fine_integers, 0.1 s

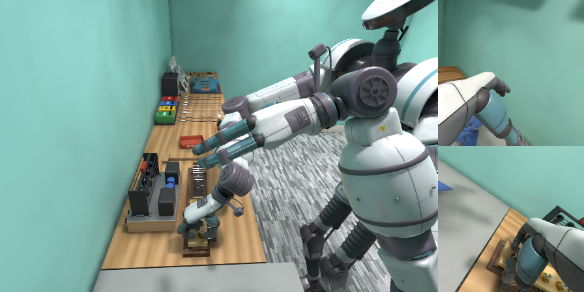R 697 134 49, 0 0 -100, 99 -14 0, 13, tips 26 35 133, 26 81 135, 9 54 93. L 661 300 506, 60 -57 -56, -71 -70 -5, 119, tips 21 14 152, 30 -130 154, 6 -130 154. Base. Camera 764 723 738, -18 -85 -49, -98 19 3
69745,13372,4865,-23661,-20614,-14,1258,2621,3477,13341,2599,8146,13522,877,5403,9316,66074,29957,50607,23187,-9969,12554,11900,2136,1351,15194,2993,-12957,15361,579,-13008,15449,0,0,0

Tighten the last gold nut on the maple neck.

69245,12878,4876,-23660,-20605,-17,1142,2624,3655,13314,2540,8141,13512,878,5405,9286,65962,29772,50707,23195,-9982,12559,11900,2133,1348,15195,2993,-12954,15362,579,-13005,15450,0,0,0
